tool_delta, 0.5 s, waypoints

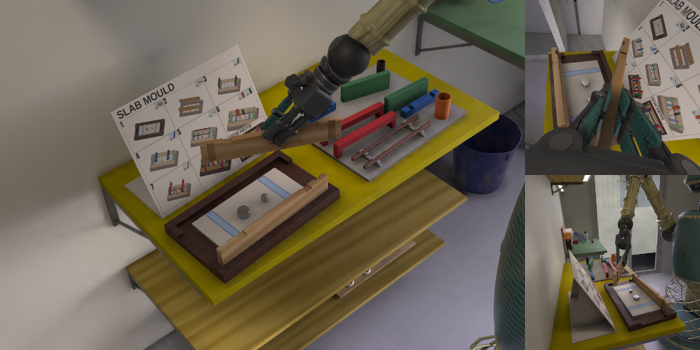R -39 966 1179, -70 70 -15, -20 0 98, 15. Base. Camera 1141, -5 68 73, 100 7 0

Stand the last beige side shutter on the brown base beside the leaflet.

R529497593540499460485 B500500500
